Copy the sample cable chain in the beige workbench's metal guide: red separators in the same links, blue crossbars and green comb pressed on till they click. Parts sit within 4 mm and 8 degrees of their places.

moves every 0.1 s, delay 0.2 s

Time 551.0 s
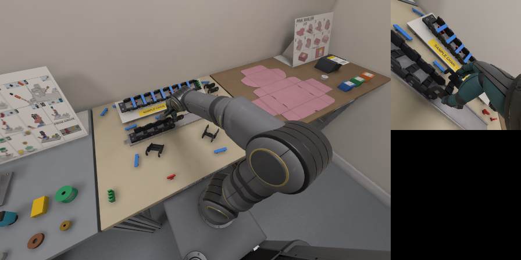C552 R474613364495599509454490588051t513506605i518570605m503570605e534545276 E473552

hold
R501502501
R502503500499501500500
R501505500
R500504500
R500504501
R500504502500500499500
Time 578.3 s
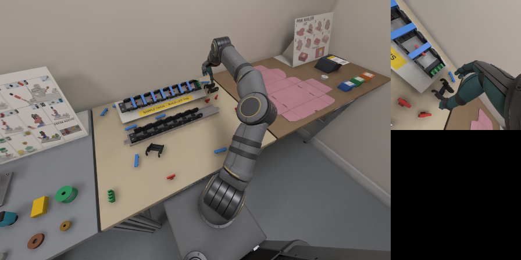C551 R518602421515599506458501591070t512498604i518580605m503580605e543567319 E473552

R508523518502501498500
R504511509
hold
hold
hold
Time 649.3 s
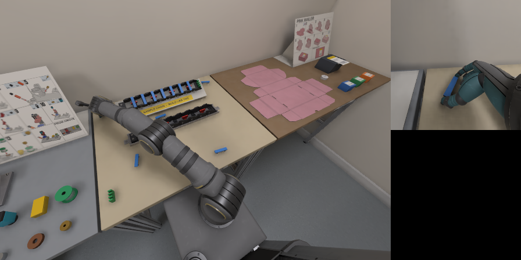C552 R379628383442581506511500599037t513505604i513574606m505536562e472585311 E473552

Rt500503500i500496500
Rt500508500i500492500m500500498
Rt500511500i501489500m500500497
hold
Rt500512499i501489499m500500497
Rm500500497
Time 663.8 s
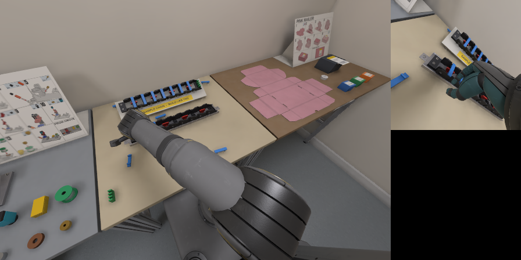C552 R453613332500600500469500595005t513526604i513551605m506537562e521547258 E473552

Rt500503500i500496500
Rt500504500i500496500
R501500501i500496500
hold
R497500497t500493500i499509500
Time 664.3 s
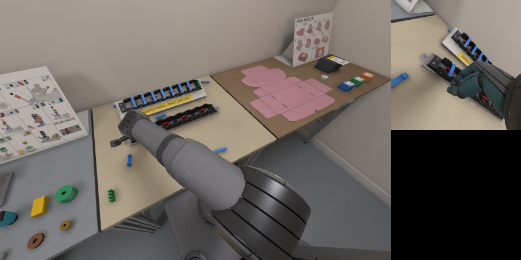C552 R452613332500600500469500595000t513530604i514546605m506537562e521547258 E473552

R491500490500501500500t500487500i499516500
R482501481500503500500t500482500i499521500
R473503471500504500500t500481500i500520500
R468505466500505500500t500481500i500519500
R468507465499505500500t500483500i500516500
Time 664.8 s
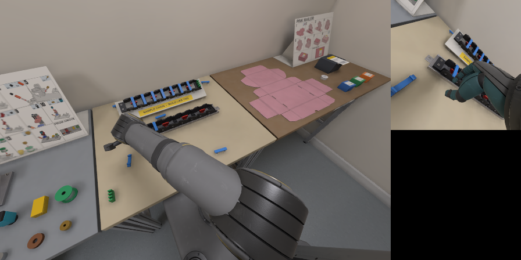C552 R449613328500600500471500596018t513518604i513561606m506537562e520547258 E473552

R472508470499504500500t500489500
R478507477499503501500
R485505485500502501500
hold
hold
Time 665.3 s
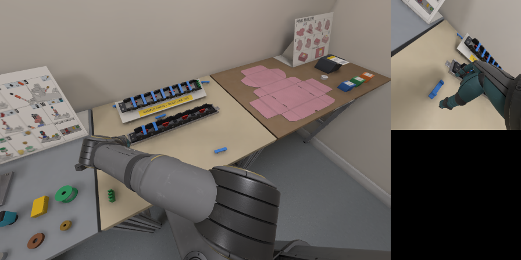C552 R437616315500600500477500597047t513499604i513580606m506537562e515547259 E473552

R500500500
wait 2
R499502501
R497506501499502500500
R496510501
R497512501
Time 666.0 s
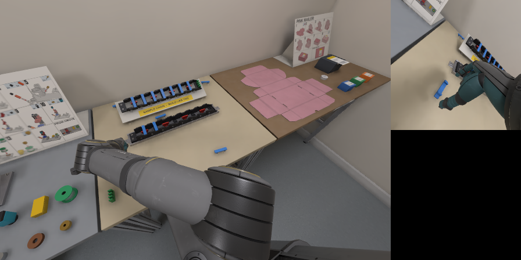C552 R435617313500600500477500597047t513498604i513580606m506537562e513548259 E473552

R499515501
R500517501i500501500
R501516501t500505500i500497500
R501513501
R501508501t500505500
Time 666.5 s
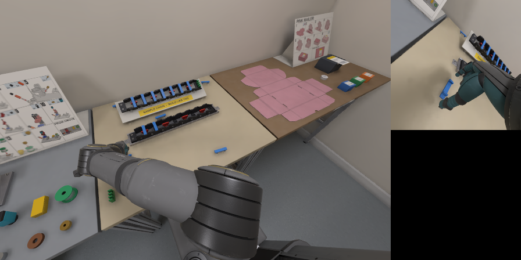C552 R434623313500600499479501598047t513498604i513580606m506537562e510548260 E473552

Rt500504500i500497500
R500501501t500504500
Rt500504500i500497500
Rt500503500
Rt500503500i500497500
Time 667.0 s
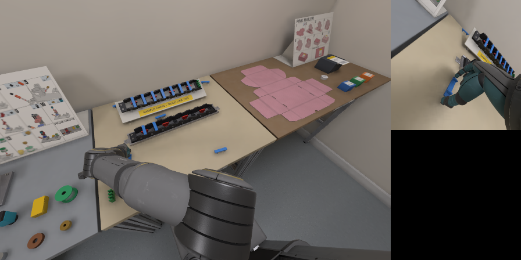C552 R434626313500600499479501598038t513505605i513575606m506537562e509549259 E473552

Rt500503500
Rt500503500i500497500
Rt500504500i500497500
Rt500504500
Rt500504500i500497500
Rt500504500i500497500
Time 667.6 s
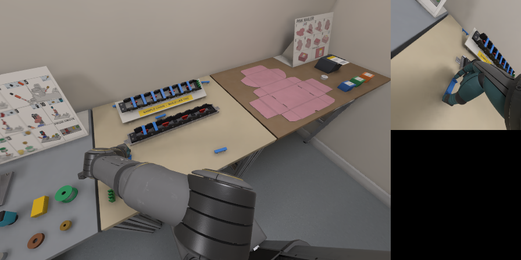C552 R434626313500600499479501598031t513510605i513571606m506537562e508549259 E473552

Ri500496500
R501498501t500504500i500496500
R501493501t500504500i500495500
R501489501t500501500i500498500
R501487501t500505499i500494499m500500499
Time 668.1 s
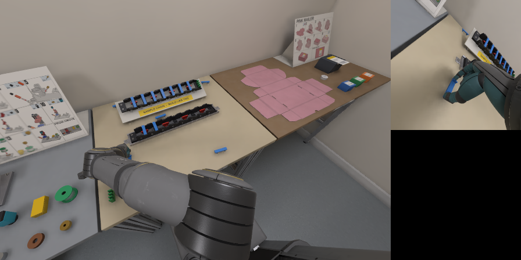C552 R434626313500600499479501598024t513515605i513567606m506537562e509549259 E473552

R502486504t500506499i501493499m500500497
R508482512500498500500t500509499i501492499
R516479523500496500500t500508499m500500497
R526477536500494500500m500500497
R533480546500492500500
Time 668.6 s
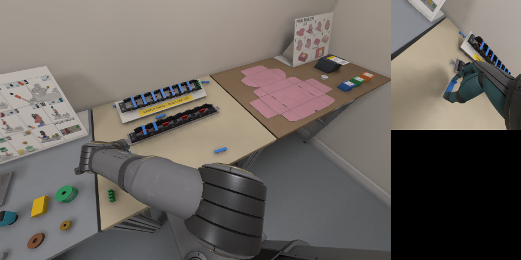C552 R436619315500600500478500598022t513516605i513565606m506537559e512548260 E473552

R539484554500491500500
R542489559500491500500
R544495561500490500500
R543500560501490499500
R539503555501491499500
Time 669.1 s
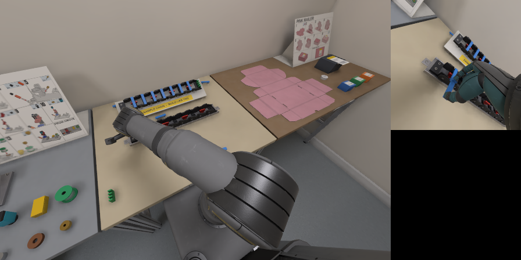C552 R450612336499600499466501594022t513516605i513565606m506537557e519546263 E473552

R534505546501493499500
R526507536501494500500
R519507525501496500500
R511505515
R505502506500499500500
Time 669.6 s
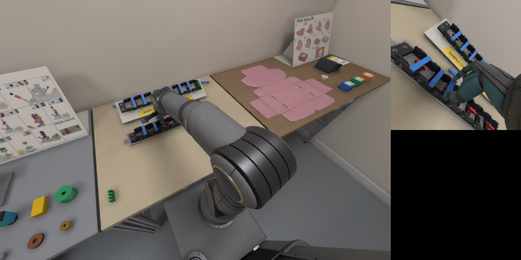C552 R465614356500600499455501589022t513516605i513565606m506537557e521545272 E473552

hold
hold
hold
R501500501497501506500
R502500502494502512500
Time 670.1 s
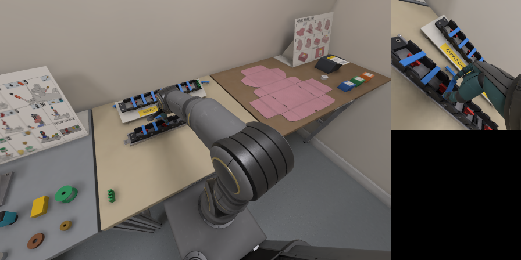C552 R467615359500600499453500588022t513516605i513565606m506537557e521544274 E473552

R503500503492503516500
R503501503491504516500
R502504502494503512500
R501507501
R501508501t502507499i500493499
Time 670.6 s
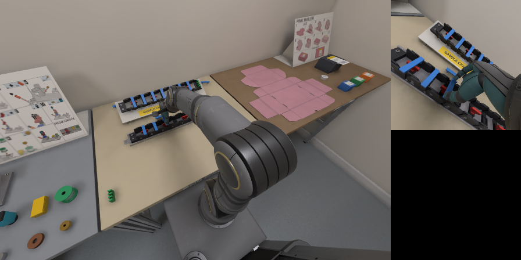C552 R467615359482598490457501590022t513516605i513565606m506537557e522544275 E473552

R500508500
R500507501
R500506501
R501506501
R501507500t498508499
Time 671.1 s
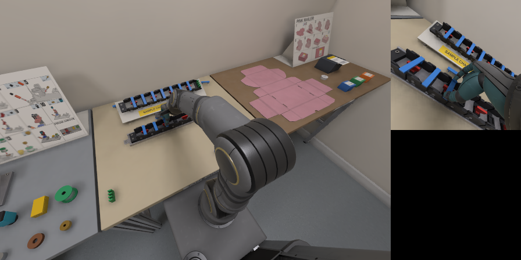C552 R467618359478597490457500590021t515516605i513564605m506537557e522544276 E473552

R501507500
hold
hold
R501501501
R501496501
R501493501
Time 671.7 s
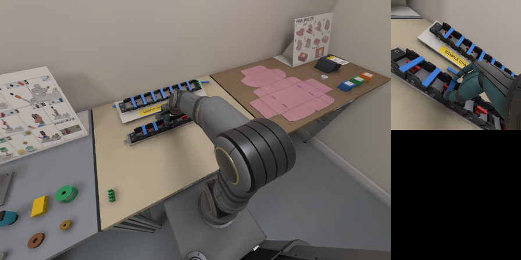C552 R465618359478597490457499590021t515516605i513564605m506537557e521544277 E473552

R500491501
R500491501i501492499m500500499
R500492500t500506499i500493499
Rt500505499i500494499m500501498
Rt499498501i499502501m500500506
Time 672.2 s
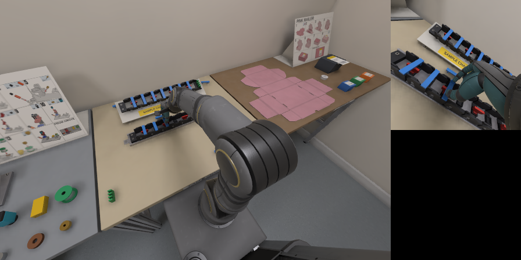C552 R467615359479597489457500590012t513523604i513558605m506537557e523544275 E473552

R500499501t500500501i500499501
Rt500501501
Rt500504500i500496500
Rt500504500i500496500
Rt500504500i500496500
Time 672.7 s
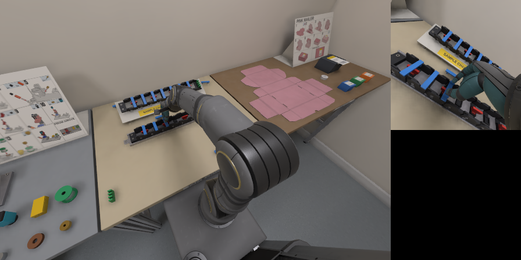C552 R467614359479597489457501590008t513525604i513555605m506536561e523544275 E473552

Rt500504500i500496500
Rt500504500i501496500
Rt500504500i501496500
Rt500504500i501495500
Rt500504500i500496500
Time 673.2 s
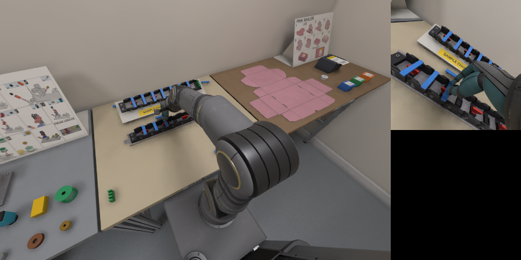C552 R467614359479597489457501590000t513531604i513549605m506537562e523544275 E473552

R500497500t500504500i500495500
R501491500t500502499i500498499
R500489500501500497500t500497500i500502500
R499492501501500492500t500483502i499517502
R498496501503499485500t500469501i498531501
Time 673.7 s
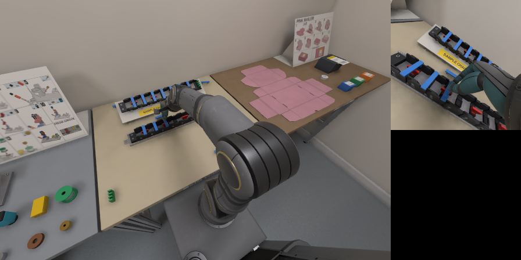C552 R467613359479597489457500590000t513535605i514545606m506537562e523544274 E473552

R498498501504499479500t500468499i499531499
R498499501505499479500
R498499502504499482500
R499500502503499487500
R499500501
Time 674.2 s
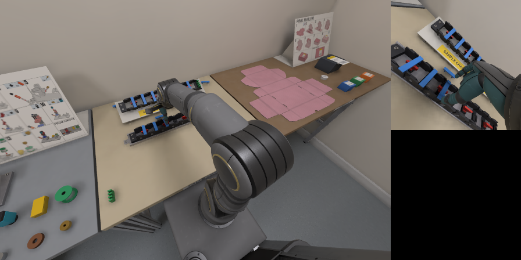C552 R467611359500600494457506590041t513503605i512577606m506537562e521544275 E473552

Rt500499500
hold
hold
hold
hold
